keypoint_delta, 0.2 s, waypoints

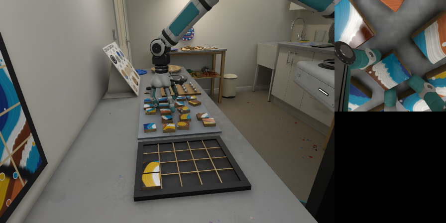R -31 339 840, 0 100 0, -100 0 -6, 50, tips 0 -33 146, 113 -37 129, 19 26 147, -19 27 146, -112 -36 129. Camera 364, -2 41 91, 100 4 0

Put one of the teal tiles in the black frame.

R500497500495501501505501500t500503499i496501504m499498500r502497500l503501503
